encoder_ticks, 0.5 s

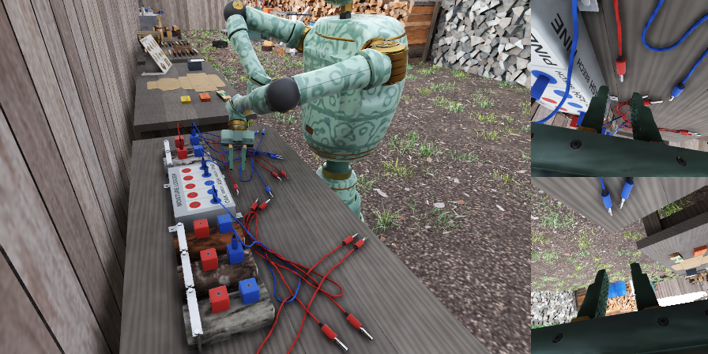R joints 118 17 -140 130 143 -104 60, 249 -265 166, -29 -70 -65, 92 -40 1, 28. L joints 85 3 -110 83 113 -130 28, 461 90 75, 21 59 -78, -96 26 -7, 28. Torso joints 382. Base. Camera 675 979 578, -29 -81 -51, -94 33 0
3396,2238,458,3528,3672,860,2730,28,3016,2080,793,2994,3329,566,2369,28,382,0,0,2048

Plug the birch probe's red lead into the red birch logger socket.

3396,2239,458,3528,3672,860,2730,28,2996,2015,700,2985,3286,511,2387,28,382,0,0,2048
